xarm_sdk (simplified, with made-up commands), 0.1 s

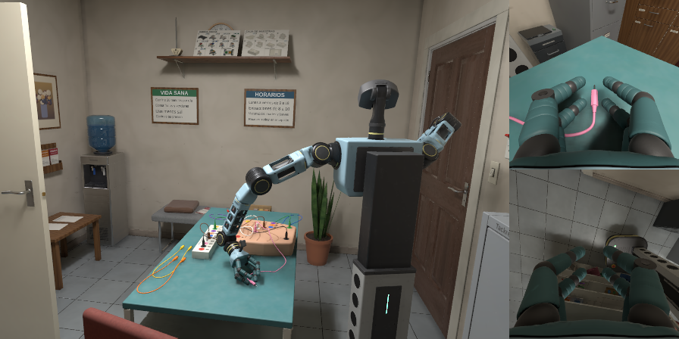R 373 -321 191, -2 -10 -99, -100 0 2, 24, tips 18 -20 131, 19 20 131, -19 20 131, -19 -20 131. L -66 521 27, -80 -44 -42, -48 88 0, 23, tips 19 20 131, 19 -19 131, -19 -19 131, -19 19 131. Base. Camera -1241 672 693, 97 -12 -19, -12 -99 2
right.set_servo_cartesian([372.7, -321.0, 191.0, 179.0, -5.7, -90.1])
right.set_gripper_position(179)
right.move_thumb(18.3, -19.6, 131.0)
right.move_index(18.6, 20.1, 131.2)
right.move_middle(-18.6, 20.0, 131.3)
right.move_ring(-18.6, -19.6, 131.1)
left.set_servo_cartesian([-65.7, 520.8, 27.2, -179.8, -65.2, -151.4])
left.set_gripper_position(175)
left.move_thumb(18.5, 19.7, 131.2)
left.move_index(18.6, -19.4, 130.8)
left.move_middle(-18.6, -19.0, 130.6)
left.move_ring(-18.6, 19.4, 130.7)
base.move(0.0, 0.0, 0.0)

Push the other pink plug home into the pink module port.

right.set_servo_cartesian([372.6, -320.7, 191.2, 179.0, -5.7, -90.1])
right.set_gripper_position(177)
right.move_index(18.6, 19.9, 130.8)
right.move_middle(-18.6, 20.3, 131.1)
right.move_ring(-18.6, -19.5, 131.2)
left.set_servo_cartesian([-65.7, 520.9, 25.9, -179.6, -65.0, -151.7])
left.set_gripper_position(138)
left.move_thumb(18.5, 14.7, 131.2)
left.move_index(18.6, -15.4, 131.8)
left.move_middle(-18.6, -15.0, 131.6)
left.move_ring(-18.6, 15.4, 131.7)
base.move(0.1, 0.0, 0.0)
